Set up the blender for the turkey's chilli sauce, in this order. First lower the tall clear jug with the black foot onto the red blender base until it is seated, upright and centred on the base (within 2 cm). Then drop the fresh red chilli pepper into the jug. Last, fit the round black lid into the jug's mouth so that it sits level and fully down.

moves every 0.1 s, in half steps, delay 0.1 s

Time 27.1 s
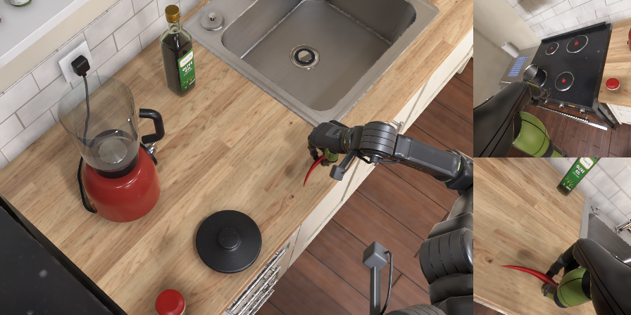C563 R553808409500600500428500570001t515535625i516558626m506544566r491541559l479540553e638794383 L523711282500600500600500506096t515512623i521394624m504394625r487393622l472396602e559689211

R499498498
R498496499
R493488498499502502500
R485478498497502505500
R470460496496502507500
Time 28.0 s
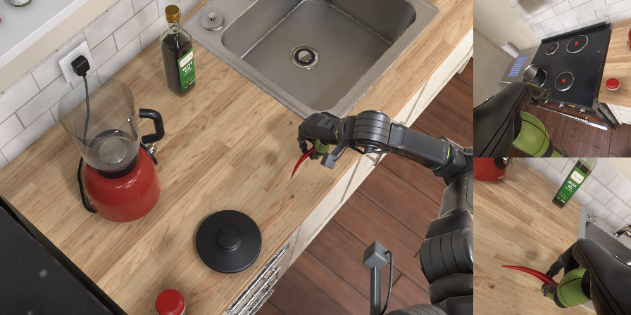C563 R544796408493600494431499572001t515535625i516558626m506545564r490542558l479541552e629791391 L523711282500600500600500506096t515512623i521394624m504394625r487393622l472396602e559689211

R436414494490506515500
R436414494490506515500
R434416495490506517500
R435420496490506515500
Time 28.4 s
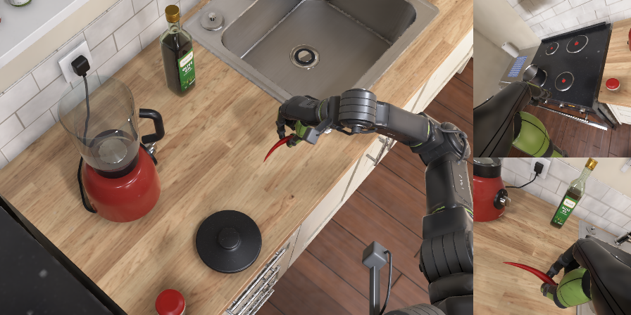C563 R529778407481597487434497575001t516535624i516558626m506545564r490542557l479541552e614781401 L523711282500600500600500506096t515512623i521394624m504394625r487393622l472396602e559689211

R435418496490506515500
R434418495490508517500
R434420493488508518500t500508498
R432422493488506518500
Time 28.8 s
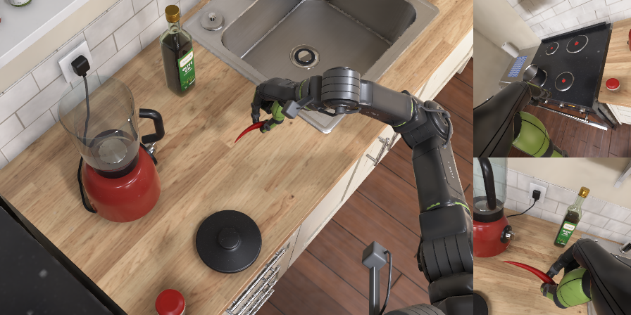C563 R514761406469593480438496578001t516535624i516558626m506545564r490542557l479541552e602768406 L523711282500600500600500506096t515512623i521394624m504394625r487393622l472396602e559689211

R433422495490506517500
R431424496490506515500
R430424494490508515500
R428426492490508517500
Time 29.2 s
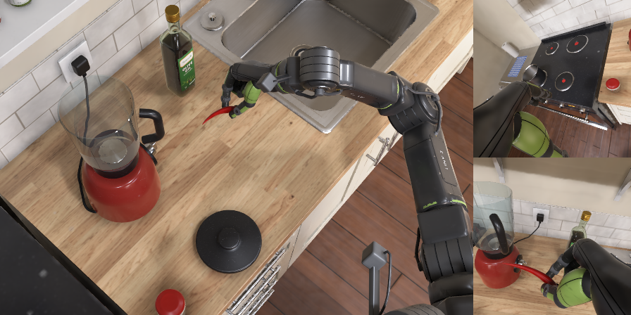C563 R498744404458587473441497581001t516535625i516558626m506545564r490542557l479541552e592753407 L523711282500600500600500506096t515512623i521394624m504394625r487393622l472396602e559689211

R426428493491506519500
R424434493490506517500e456442483
R421438492488508518500e449446478
R416442489488508518500e445450473
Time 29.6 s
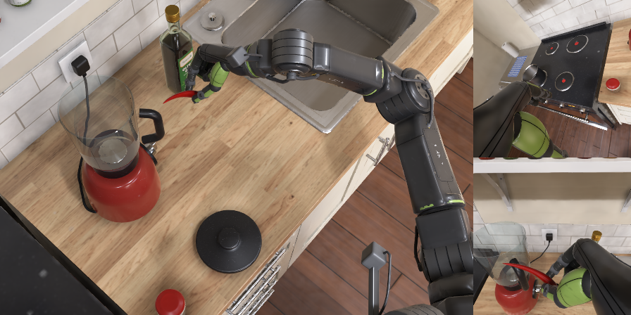C563 R481729402447579468446497584001t516535625i516558626m506545564r490542557l479541552e582738404 L522711282500600500600500506096t515512623i521394624m504394625r487393622l472396602e559689211

R414448488490508517500
R410458487491508519500
R410470487490506517500
R413488486490506517500
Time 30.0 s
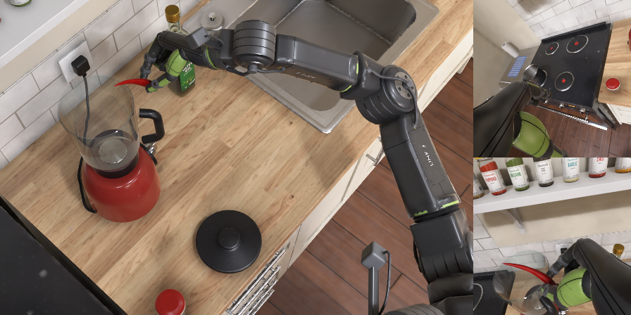C563 R461718399436568464450498587001t516535625i516558626m506545564r490542557l479541552e570727397 L522711282500600500600500506096t515512623i521394624m504394625r487393622l472396602e559689211

R422504485491506515500
R443518488493506512500e462508483
R463522491496504507500e477518492
R484520496499502504500e487512499
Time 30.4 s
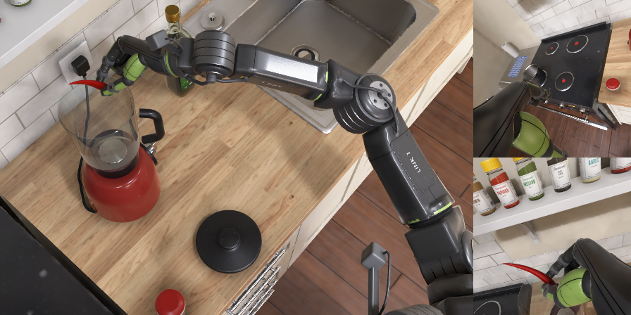C563 R443718396429559462453500588001t516535625i516557626m506545564r490542557l479541552e560724391 L522711282500600500600500506096t515512623i521394624m504394625r487393622l472396602e559689211

R497514497
hold
hold
R503498497
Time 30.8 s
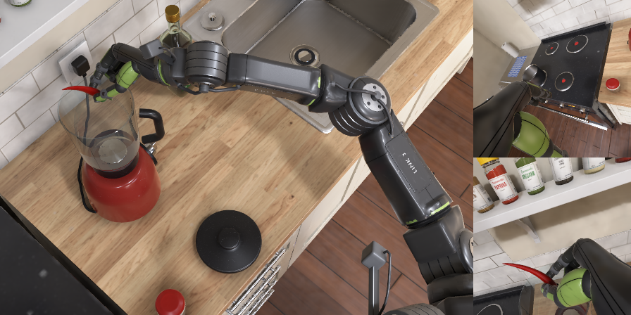C563 R441722396427557462454500589001t516535625i516557626m506545564r490542557l479541552e559726391 L523711282500600500600500506096t515512623i521394624m504394625r487393622l472396602e559689211

hold
hold
hold
R506496498
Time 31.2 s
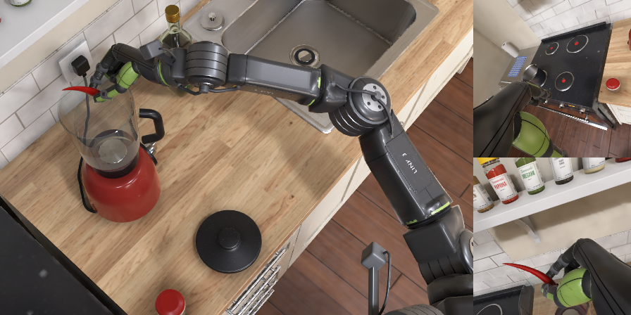C563 R440722396427558463454500589001t516535625i516557626m506545564r490542557l479541552e559726391 L522711282500600500600500506096t515512623i521394624m504394625r487393622l472396602e559689211

R507496496t502509498
hold
hold
hold
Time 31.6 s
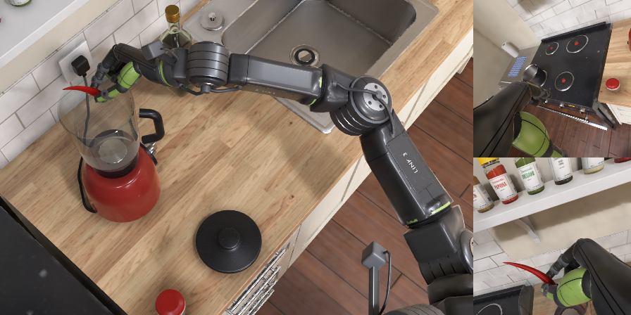C563 R441722396427558463454500589001t516535625i516558626m506545564r490542557l479541552e559726391 L523711282500600500600500506096t515512623i521394624m504394625r487393622l472396602e559689211

Rt500505499i500496499
Rt499500500i500499500
Rt500498500i500502500
Rt500496500i500504500
